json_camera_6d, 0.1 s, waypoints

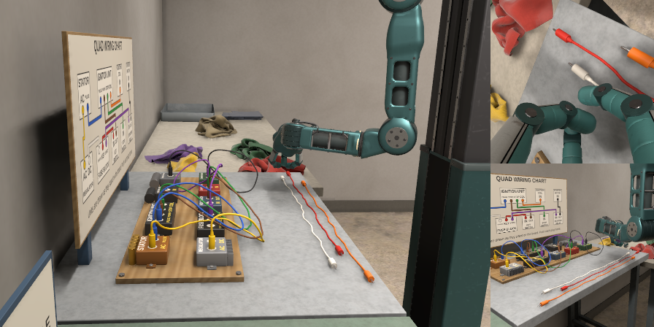R 121 -4 1521, -6 56 83, -2 83 -56, 14, tips 0 15 130, 14 8 152, -14 8 152. Base. Camera 1310, 3 -97 -24
{"arm": {"position": [0.121, -0.004, 1.521], "rotation": [0.998, 0.047, 0.043, -0.015, 0.830, -0.558], "gripper": 0.014, "thumb": [0.000, 0.015, 0.130], "index": [0.014, 0.008, 0.152], "middle": [-0.014, 0.008, 0.152]}, "base": [0.000, 0.000, 0.000]}

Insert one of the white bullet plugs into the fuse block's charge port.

{"arm": {"position": [0.127, 0.006, 1.524], "rotation": [0.998, 0.021, 0.056, 0.012, 0.852, -0.524], "gripper": 0.014, "thumb": [0.000, 0.015, 0.130], "index": [0.013, 0.008, 0.151], "middle": [-0.013, 0.008, 0.152]}, "base": [0.000, 0.000, 0.000]}
